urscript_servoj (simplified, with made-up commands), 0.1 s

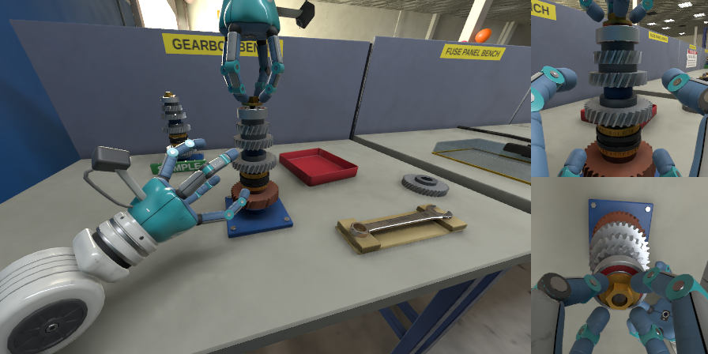R joints 97 53 -77 100 -75 89 121, 454 -163 244, 0 1 -100, -59 81 1, 29, tips 0 -21 123, 21 0 123, 0 21 123, -21 0 123. L joints 30 20 -59 97 -143 -12 -48, 418 -92 137, 41 -88 25, -72 -14 68, 90, tips 0 52 123, 51 0 123, 0 -51 123, -51 0 123. Torso joints 437. Base. Camera 158 -41 258, 79 -40 -46, -45 -89 0
right: servoj([1.6910, 0.9296, -1.3385, 1.7458, -1.3154, 1.5606, 2.1080])
right: rq_move(197)
right: set_thumb([0.000, -0.021, 0.123])
right: set_index([0.021, 0.000, 0.123])
right: set_middle([0.000, 0.021, 0.123])
right: set_ring([-0.021, 0.000, 0.123])
left: servoj([0.5177, 0.3537, -1.0270, 1.6895, -2.5015, -0.2119, -0.8417])
left: rq_move(74)
left: set_thumb([0.000, 0.052, 0.123])
left: set_index([0.051, 0.000, 0.123])
left: set_middle([0.000, -0.051, 0.123])
left: set_ring([-0.051, 0.000, 0.123])
set_torso([0.437])
set_base([0.000, 0.000, 0.0000])

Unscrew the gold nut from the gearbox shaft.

right: servoj([1.7193, 0.9305, -1.3789, 1.7421, -1.2963, 1.5401, 2.6332])
right: set_thumb([0.000, -0.020, 0.123])
right: set_ring([-0.020, 0.000, 0.123])
left: rq_move(73)
set_base([0.000, 0.000, 0.0001])
